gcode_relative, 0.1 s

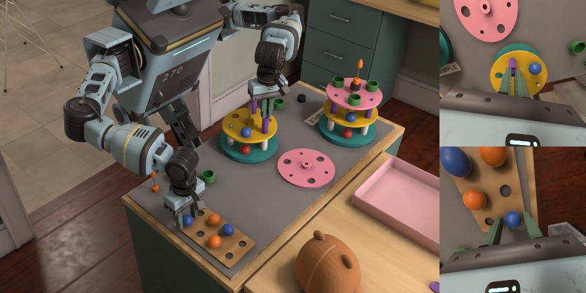R 567 -418 38, 0 0 -100, -1 -100 0, 45. L 525 -26 175, 0 0 -100, -50 -86 0, 8. Base. Camera 1229 -957 1022, -53 55 -65, 72 69 -1

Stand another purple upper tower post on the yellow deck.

T1 G91 G1 X0.0 Y0.0 Z0.0 A0.0 B0.0 C0.3 S32.8
T2 G91 G1 X0.0 Y0.0 Z0.5 A0.0 B0.0 C0.0 S32.3
